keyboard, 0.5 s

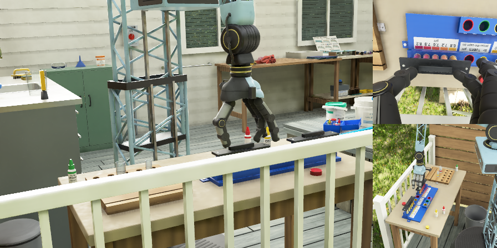R 144 308 1206, 0 100 0, 91 0 42, 78, tips 0 -50 175, 30 95 176, 0 51 176, -30 94 176. Camera 432, -1 21 98, 100 5 0

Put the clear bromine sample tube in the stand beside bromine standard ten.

> r12 w1 z21 thumb 0 -13 0 index 0 25 -15 middle 0 7 1 ring 0 26 -16
